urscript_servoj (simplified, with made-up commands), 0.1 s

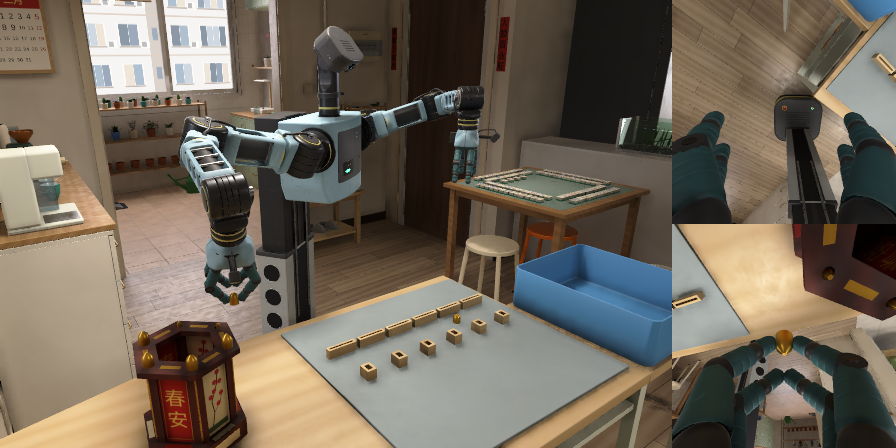R joints 63 125 -79 82 -69 102 -81, 109 -636 211, -22 30 -93, -79 -61 -1, 13, tips 19 -14 131, 19 15 131, -19 7 128, -19 -7 128. L joints 108 41 -90 107 -73 98 -23, 430 129 291, 0 0 -100, 0 -100 0, 112, tips 19 66 131, 19 -66 131, -19 -66 131, -19 66 131. Torso joints 755. Base. Camera 606 -1351 620, -35 88 -32, 93 37 -1
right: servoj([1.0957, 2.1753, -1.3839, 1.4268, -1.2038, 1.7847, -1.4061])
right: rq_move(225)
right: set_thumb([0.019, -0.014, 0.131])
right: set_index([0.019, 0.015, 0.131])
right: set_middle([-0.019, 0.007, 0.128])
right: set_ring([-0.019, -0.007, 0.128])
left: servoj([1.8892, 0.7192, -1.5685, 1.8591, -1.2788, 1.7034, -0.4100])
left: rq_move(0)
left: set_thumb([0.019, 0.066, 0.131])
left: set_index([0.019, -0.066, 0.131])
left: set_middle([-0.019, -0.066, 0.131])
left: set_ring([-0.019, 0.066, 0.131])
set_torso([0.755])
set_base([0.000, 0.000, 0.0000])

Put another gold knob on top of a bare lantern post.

right: servoj([0.9778, 2.0769, -1.3546, 1.0227, -1.2106, 1.8381, -1.6815])
right: rq_move(255)
right: set_thumb([0.019, -0.008, 0.129])
right: set_index([0.019, 0.005, 0.128])
right: set_middle([-0.019, 0.006, 0.128])
right: set_ring([-0.019, -0.006, 0.128])
left: servoj([1.8880, 0.7190, -1.5696, 1.8593, -1.2798, 1.7025, -0.4101])
set_base([0.000, 0.000, 0.0003])
